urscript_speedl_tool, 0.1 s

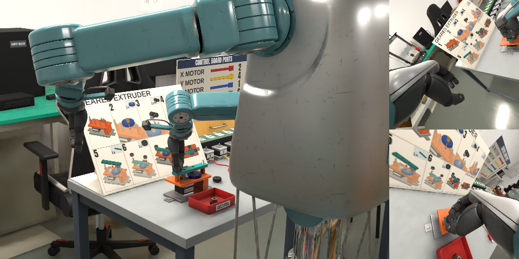R -42 480 1390, 0 100 0, 6 0 100, 23, tips 11 27 124, 22 64 126, 4 67 126. L -278 369 1216, 0 100 0, 25 0 -97, 27, tips 16 -25 125, 21 -68 125, 4 -67 125. Base. Camera 581, 1 26 97, 100 -2 0

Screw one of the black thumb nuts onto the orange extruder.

speedl(in_tool([-0.005, 0.004, -0.063, -0.01, 0.01, -0.04]), a=5) # right
rq_move(177) # right
set_thumb([0.005, -0.025, 0.000]) # right
set_index([-0.002, 0.037, -0.005]) # right
set_middle([0.000, 0.025, -0.004]) # right
speedl(in_tool([0.000, 0.000, 0.000, 0.00, 0.00, 0.00]), a=5) # left
rq_move(183) # left
set_thumb([0.000, 0.000, 0.000]) # left
set_index([0.000, 0.000, 0.000]) # left
set_middle([0.000, 0.000, 0.000]) # left
set_base([0.000, 0.000, 0.00])
